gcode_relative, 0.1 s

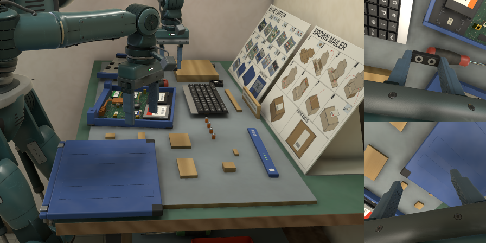R 456 -239 124, 0 0 -100, -36 -93 0, 78. L 419 280 98, 1 0 -100, -96 -29 -1, 43. Base. Camera 707 -1206 506, -15 92 -37, 98 17 3

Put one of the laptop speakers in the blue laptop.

T2 G91 G1 X-4.4 Y-17.2 Z-7.7 A0.1 B0.0 C-1.9 S30.8
